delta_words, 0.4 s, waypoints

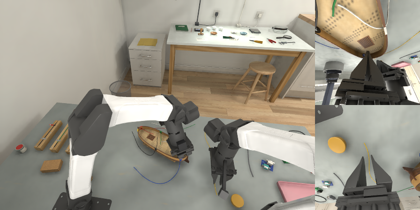R 224 617 246, 1 100 -1, -98 1 18, 20. L 91 586 348, 28 91 -32, 93 -18 32, 1. Camera 651, 0 68 74, 100 0 0

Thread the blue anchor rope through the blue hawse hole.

R right 0 tipaway 0 L left 13 up 4 away 17 tipaway 0 close 1
